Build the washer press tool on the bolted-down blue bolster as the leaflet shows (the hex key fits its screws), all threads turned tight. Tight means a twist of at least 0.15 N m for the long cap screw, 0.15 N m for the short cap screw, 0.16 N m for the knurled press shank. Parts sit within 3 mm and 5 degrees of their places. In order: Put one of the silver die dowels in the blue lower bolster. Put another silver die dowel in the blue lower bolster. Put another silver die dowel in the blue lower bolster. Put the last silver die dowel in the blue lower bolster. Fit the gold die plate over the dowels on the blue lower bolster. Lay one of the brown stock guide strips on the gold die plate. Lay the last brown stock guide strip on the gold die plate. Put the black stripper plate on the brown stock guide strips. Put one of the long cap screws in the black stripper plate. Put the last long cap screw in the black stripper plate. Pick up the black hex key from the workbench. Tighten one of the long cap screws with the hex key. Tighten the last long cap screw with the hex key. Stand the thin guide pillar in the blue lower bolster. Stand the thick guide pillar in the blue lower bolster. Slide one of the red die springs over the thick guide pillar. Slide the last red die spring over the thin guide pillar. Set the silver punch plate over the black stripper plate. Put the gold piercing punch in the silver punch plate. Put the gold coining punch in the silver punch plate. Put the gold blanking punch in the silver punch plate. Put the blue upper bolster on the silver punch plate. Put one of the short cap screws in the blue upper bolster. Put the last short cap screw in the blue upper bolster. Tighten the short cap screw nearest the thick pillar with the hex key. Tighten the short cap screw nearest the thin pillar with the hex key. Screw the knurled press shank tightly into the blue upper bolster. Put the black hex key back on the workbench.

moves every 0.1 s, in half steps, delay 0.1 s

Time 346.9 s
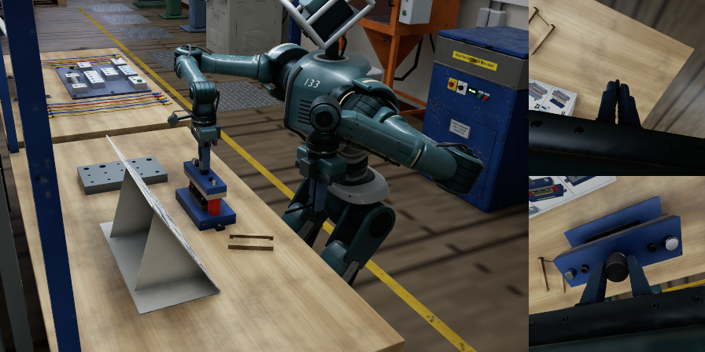C526 R465670604501600499485501599030e445611677 L536648510500600500558500419005e606620505

R502500500502618502500e500490498
R500500500500618500500
R500500500500610500500
R500500500500572500500
R500500500500528500500
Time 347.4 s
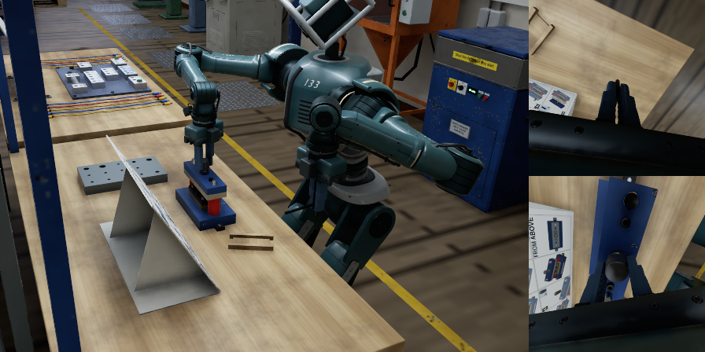C526 R466670604500600500569500572029e445610677 L536648510500600500558500419005e606620505

hold
hold
R500500500500504500514
hold
hold
hold
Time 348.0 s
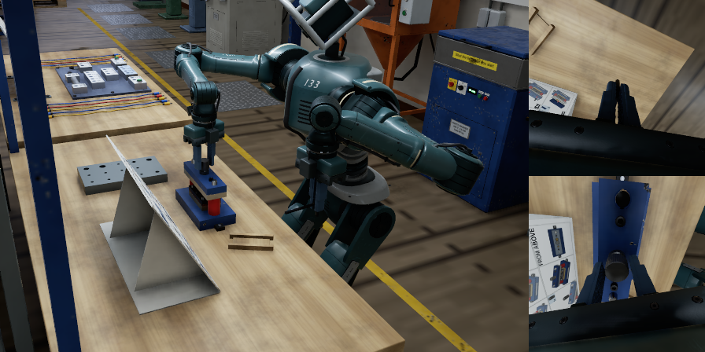C526 R466670604500600500571500570043e445610677 L536648510500600500558500419005e606620505

R500496500
R500478500
R500456500500500500483
R500430500
R500412500500498498500
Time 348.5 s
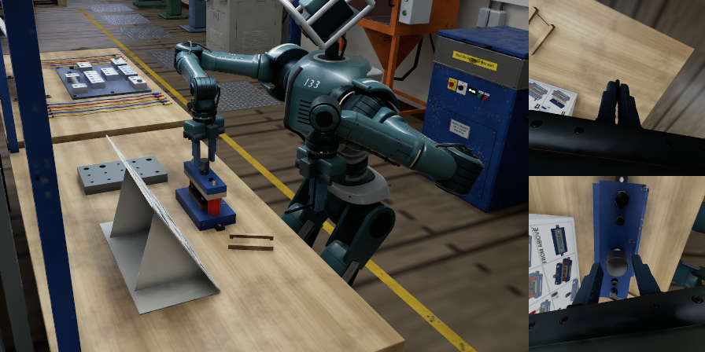C526 R466664604500600500571500570033e446606677 L536648510500600500558500419005e606620505

R500402500500496498500e510446503
R500404500498488500500e510452503
R500426498494462499500e505476507
R497456494488436496500e501500510
R495482491484416496500
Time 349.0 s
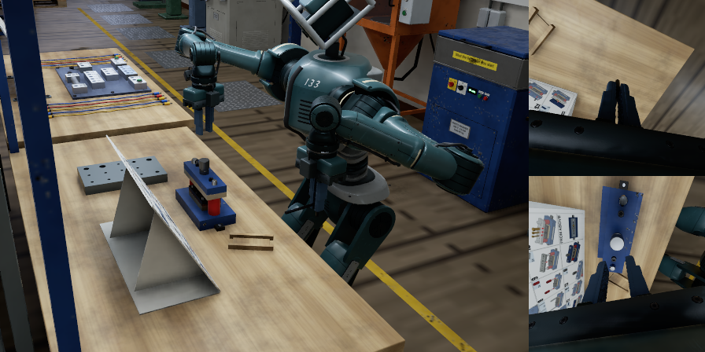C526 R465641604501600497557502582026e447598679 L536648510500600500558500419005e606620505

R495496489482406500500 L497500504502500500500
R495504489481404504500 L486500518506502503500
R495506491479404505500 L471504537509504505500
R495506491479406507500 L451506564515504508500
R495506491476404511500 L434508586521504509500
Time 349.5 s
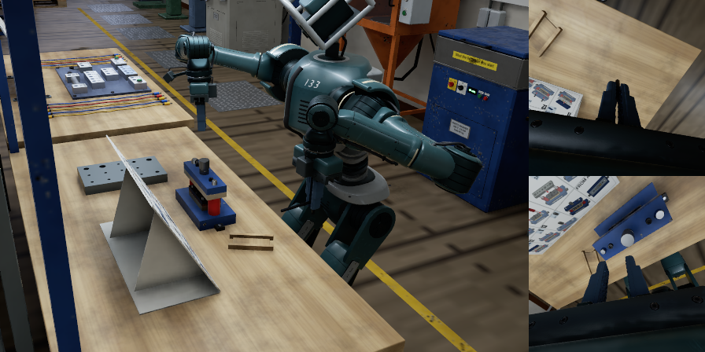C526 R464641601508598483477518596026e446606683 L531648516498600505557505418005e603617504

R495508489474406513500 L425508597523506511500
R495508489474408515500 L422508601524506513500
R495506491473408519500 L422508605526506516500
R495506491471408520500 L422506605526506516500e431460489
R495506489471410524500 L420506604526506516500e422462492
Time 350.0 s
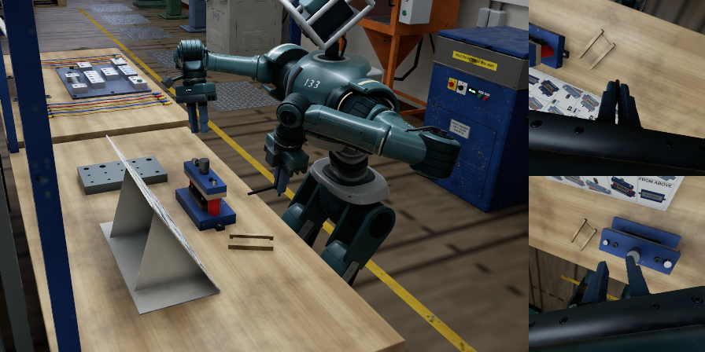C526 R463642599514594469412526539026e445615687 L512651542489596526551528418005e585606499

R495506489470412526500 L418506604526504518500e420468496
R495506489468412528500 L420506604526504518500e415478499
R495506491466412530500 L420504602526506518500e409486504
R495506493465414534500 L420504602526506518500e406490510
R495504491465416536500 L420504602526504518500e403498516
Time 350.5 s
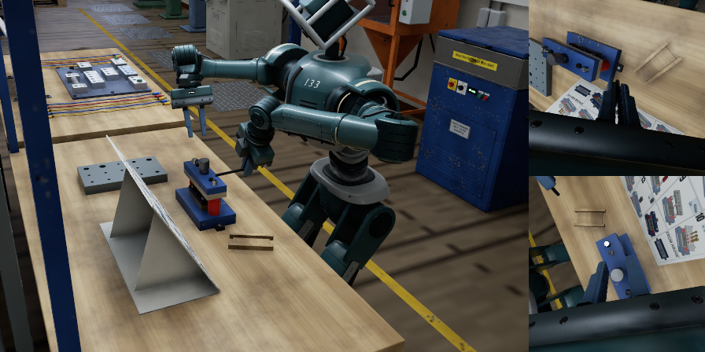C526 R462644596521588456409501459026e446623691 L491653569478585547541552425005e562600500

R495504489465418538500 L423504597524504517500e407504520
R495504489463420539500 L430504588522504515500e414510523
R495506491460420543500 L445502569517502512500
R495506491460422545500e508526517 L462500547511500509500
R495504491460424547500 L479498521505500507500
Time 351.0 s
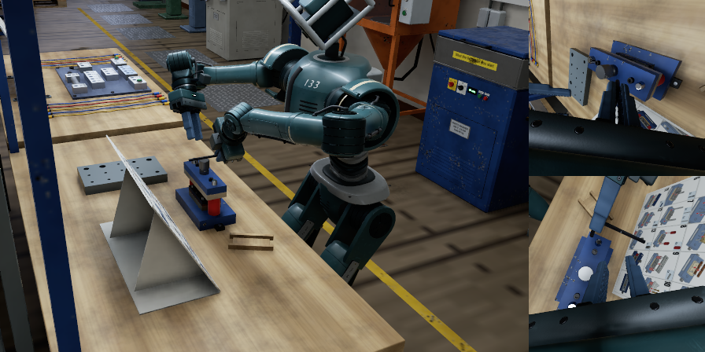C526 R460645594526579445467453418026e448630694 L474654592471572563532569435005e542601505

R495504491460428547500 L493500505
R497504492464440542500
R499502494474456533500
R498500498486476518500
hold
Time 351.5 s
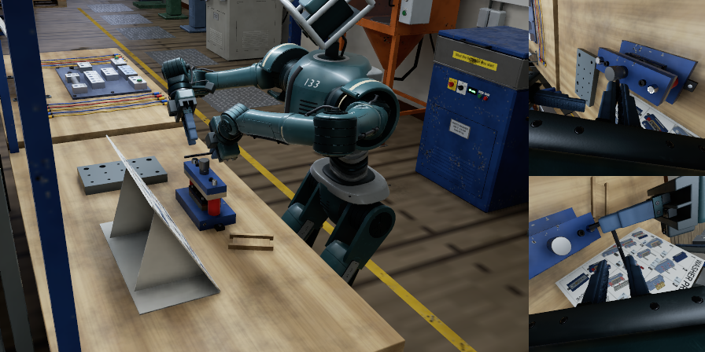C526 R459646592530571436529430435026e449636696 L472654593470571564530571436005e541602505

R500500500
hold
hold
hold
R512510485498498502500
R520520470
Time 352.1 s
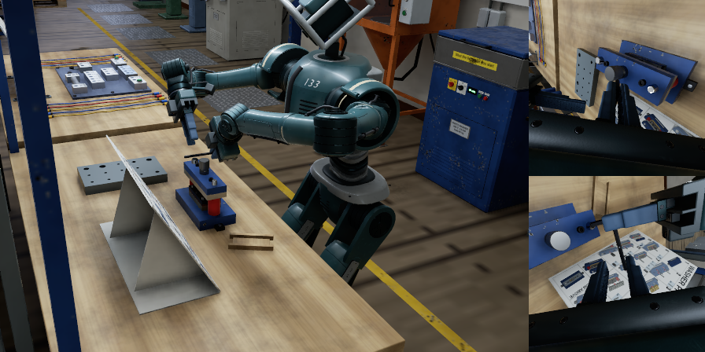C526 R460646591530570436531429437026e449636695 L472654593470571564530570436005e541602505

R523526465498498502500 L500500500
R516524472
R508516485
R503506494
hold
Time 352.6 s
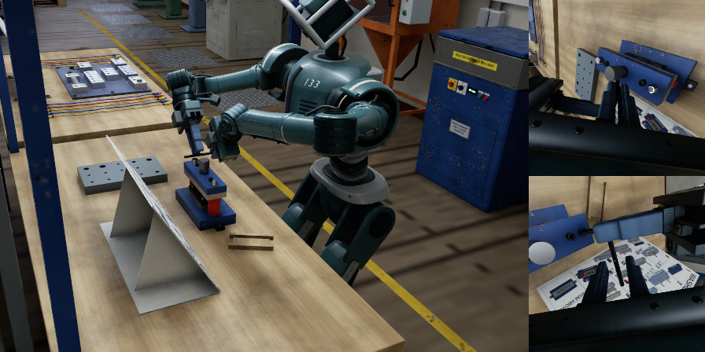C526 R464651585531570436532429438026e449639691 L472654593470571564530571436005e541602505

R500500500500500500474
hold
hold
hold
hold
